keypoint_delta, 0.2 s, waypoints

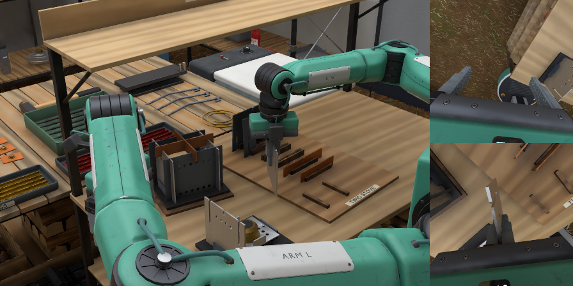R 124 696 1213, 0 100 0, 100 0 7, 3. L -174 594 824, 0 100 0, 58 0 81, 110. Base. Camera 820, -1 47 88, 100 2 0

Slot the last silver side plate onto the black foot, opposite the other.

R493499459506500498496500503 L500500500500500500500500500 B500500500
